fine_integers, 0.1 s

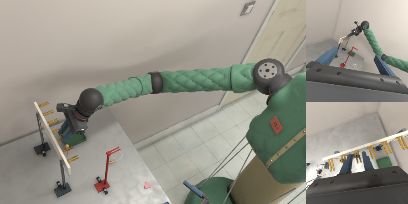R 965 -332 329, 55 3 -84, 6 -100 0, 30. L 700 86 449, 41 -91 -11, -88 -42 23, 110. Camera 1073 349 1419, -37 -52 -77, -90 40 16
96543,-33151,32920,-29931,-962,-8904,3033,69969,8618,44901,16695,-8231,12935,11000

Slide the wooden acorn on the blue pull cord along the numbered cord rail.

96877,-33134,32225,-29911,-997,-8915,3033,69951,8613,44914,16688,-8242,12946,11000
